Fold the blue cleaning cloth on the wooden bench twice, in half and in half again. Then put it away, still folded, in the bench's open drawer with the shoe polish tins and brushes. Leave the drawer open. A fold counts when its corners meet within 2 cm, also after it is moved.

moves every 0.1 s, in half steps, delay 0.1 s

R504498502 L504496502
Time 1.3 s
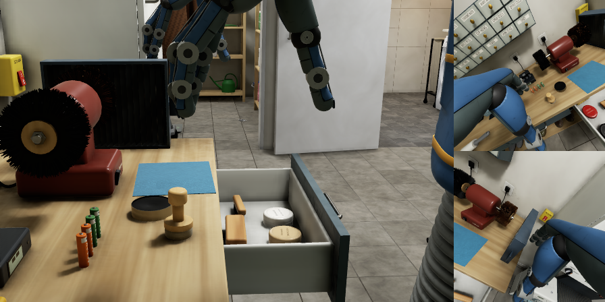C517 R479532576500600500400500495154t526483696i537667699m507668700r478668694e602403588 L513530419500600500600500505154t526517696i537333698m507332700r478331694e633395424

Li499500500m500503500
Li496500500m500531498r500517502
Li493500499m501569477r500566490
Li492500499m503584440r502592454
Li494500499m503558434r504575417
Li497500500m502523456r504532429
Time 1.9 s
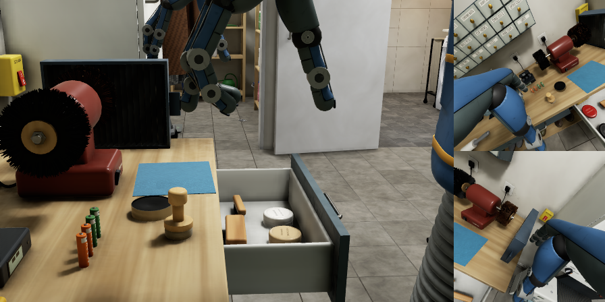C517 R480532576500600500400500495154t526483696i537667699m507668700r478668694e603403588 L514530419500600500600500505121t526517696i530333698m508407670r478403678e633395424

Lm501505483
Lm500501490r500500491
Lr500500498
Ri499500500m500497500
Ri496500500m500469498r500484502
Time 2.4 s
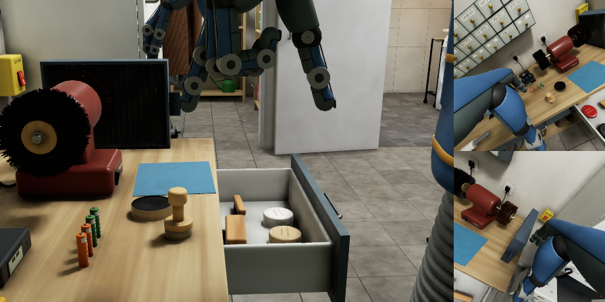C517 R480532576500600500400500495154t526483696i537667699m507668700r478668694e603403588 L514530419500600500600500505110t527518696i527333698m510430621r482435607e633395424

Ri493500499m501431477r500434490
Ri492500499m503416440r502408454
Ri494501499m503442434r504425417
Rm502477456r504468429
Ri499500500m501495483
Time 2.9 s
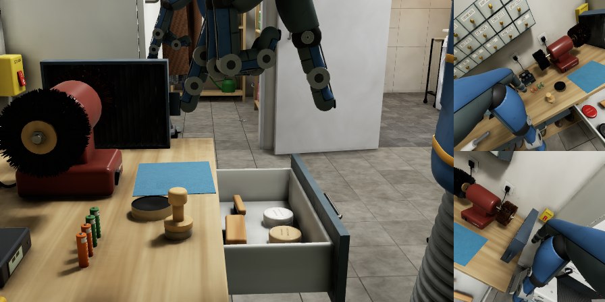C517 R480532576500600500400500495113t526483696i528667697m510575642r480570643e603403588 L514530419500600500600500505110t526518696i527333698m510430620r482435607e633395424

Rm501498490r500500491
Rt500501500i500499500m500500493r500500498 Lt500499500
R517490504499498503500t500509502i500491503 L502504518499502503500t500491502i500508502
R541478505500496507500t500515502i500486502 L503516538500504507500t500485502i500511502
R562470504499494510500t500513501i500483501 L506526558500506512500t500487501i499511501
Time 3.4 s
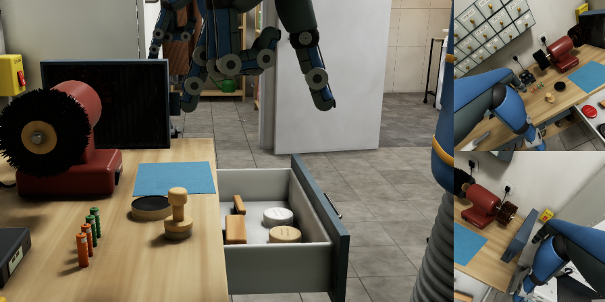C517 R480532576500600500400500495107t526485697i527665698m510570620r482565607e603402588 L513530419500600500600500505107t526516697i527336698m510430620r482435607e633395424

R570468505498494511500i499489499 L507528564500506512500i499513500
R564480497498494508500i499489500 L507528564500506512500t500497500i500512500
R555494486498494508500i500486500 L505532563500506512500i500512500
R543516468498494508500t500504498i500487500 L502532563501506513500t500496498i500512500
R535532454498492508500t500511500i500488500 L504532562503506512500t500490500i500512500
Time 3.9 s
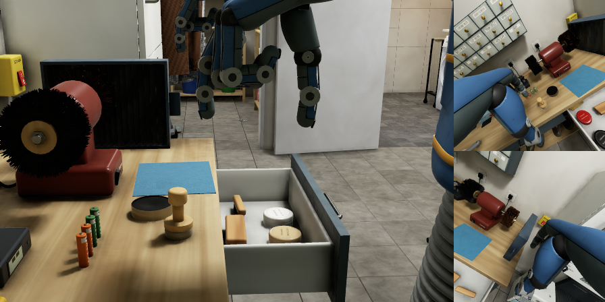C517 R493527575490599499401490490080t527499698i526640700m510570620r482565607e614393594 L514537433491600500600509500082t526501698i526358700m510430620r482435607e629395429

R530544446498492508500t500512500i500487500 L505532563502506511500t500488500i500512500
R527548442496492509500t500512500i500488500 L506532562502508511500t500488500i500512500
R527550442496494509500t500511500i501488500 L506530565500508512500t500490500i500512500
R527550442496494509500t500511500i501488500 L506530565500508512500t500489500i500512500
R526550441496494509500t500511500i501490500 L506530565502506511500t500489500i501512500
